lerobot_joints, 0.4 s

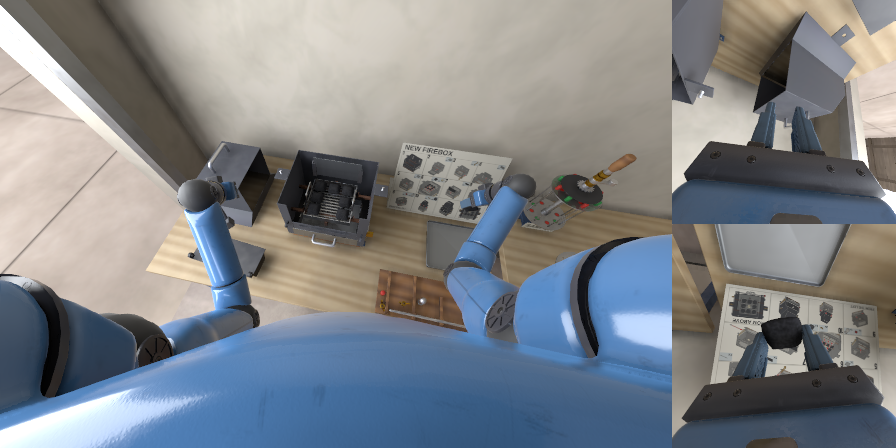R joints 41 24 82 13 -88 -44, 540 -547 192, 38 -2 -93, -7 100 -5, 49. L joints 13 7 125 2 -91 -2, 555 316 316, 63 11 -77, -17 99 0, 26. Torso joints 718. Base. Camera 95 -4 905, 48 -3 -88, -6 -100 0
{"right_j1.pos": 41.0, "right_j2.pos": 24.2, "right_j3.pos": 82.0, "right_j4.pos": 13.3, "right_j5.pos": -88.5, "right_j6.pos": -43.9, "right_grip.pos": 52, "left_j1.pos": 12.8, "left_j2.pos": 6.7, "left_j3.pos": 124.6, "left_j4.pos": 1.8, "left_j5.pos": -91.4, "left_j6.pos": -2.2, "left_grip.pos": 27, "t1.pos": 717.6, "forward.pos": 0.0, "left.pos": 0.0, "turn_left.pos": 0.0}

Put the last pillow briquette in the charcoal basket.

{"right_j1.pos": 31.0, "right_j2.pos": 23.9, "right_j3.pos": 93.7, "right_j4.pos": 14.1, "right_j5.pos": -96.7, "right_j6.pos": -40.9, "right_grip.pos": 47, "left_j1.pos": 12.8, "left_j2.pos": 6.7, "left_j3.pos": 124.6, "left_j4.pos": 1.9, "left_j5.pos": -91.4, "left_j6.pos": -2.2, "left_grip.pos": 27, "t1.pos": 717.6, "forward.pos": -0.1, "left.pos": 0.0, "turn_left.pos": 0.0}
